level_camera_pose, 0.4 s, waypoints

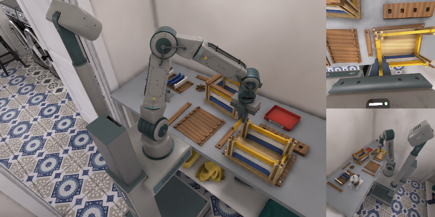R 264 757 672, 0 100 0, 74 1 -67, 9. Base. Camera 975, -9 69 72, 99 13 0
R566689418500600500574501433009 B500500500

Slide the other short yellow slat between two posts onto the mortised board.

R566717418500600499574500432000
